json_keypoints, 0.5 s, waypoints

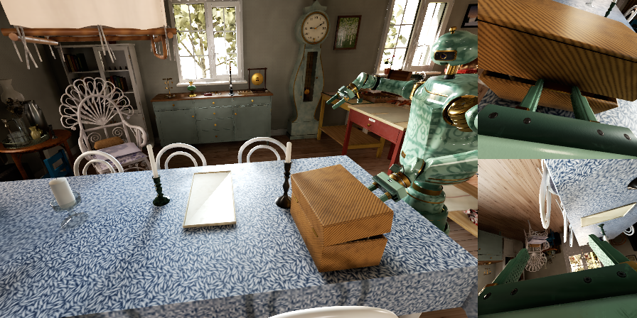R 532 -179 360, 74 20 -64, -27 96 -1, 109. L 405 500 159, 76 35 -55, 43 -90 1, 50. Base. Camera 613 1296 683, 30 -84 -44, -95 -32 -3
{"right": {"points": [443.5, -203.5, 436.8, 549.5, -241.5, 359.9, 514.7, -116.9, 359.2]}, "left": {"points": [313.7, 457.5, 224.9, 419.7, 468.5, 159.5, 389.5, 531.6, 158.7]}, "base": [0.0, 0.0, 0.000]}

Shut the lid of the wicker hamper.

{"right": {"points": [444.1, -203.6, 436.5, 550.0, -241.6, 359.6, 515.2, -117.0, 358.9]}, "left": {"points": [313.4, 455.8, 209.8, 418.4, 468.4, 144.0, 389.6, 528.6, 143.3]}, "base": [0.0, 0.1, 0.000]}
